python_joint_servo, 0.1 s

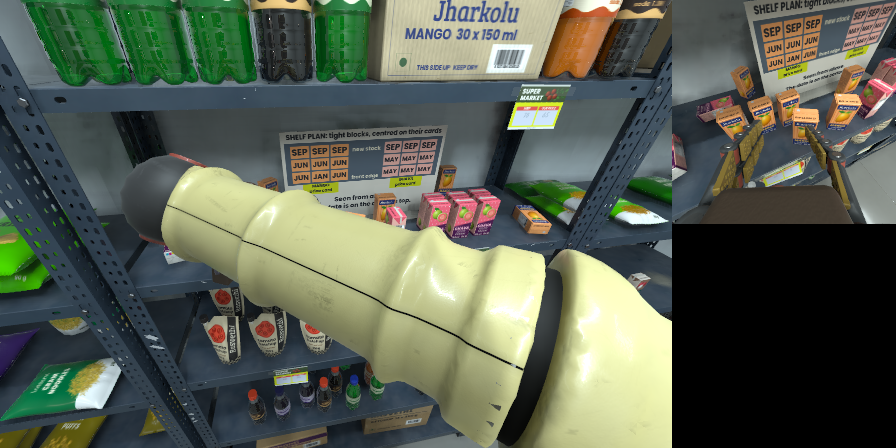R joints -45 -14 14 93 -52 69 78, 522 208 114, 75 -28 -60, -36 -93 -2, 68. Torso joints 34. Base. Head -10 32. Camera 61 178 397, 83 -15 -53, -17 -98 0
arm.servo_j([-0.791, -0.249, 0.241, 1.617, -0.901, 1.210, 1.366])
arm.gripper.move(0.068)
torso.move(0.034)
base.move(0.000, 0.000, 0.000)
head.move(-0.174, 0.559)

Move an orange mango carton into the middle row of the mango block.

arm.servo_j([-0.790, -0.242, 0.243, 1.612, -0.915, 1.262, 1.401])
head.move(-0.176, 0.561)
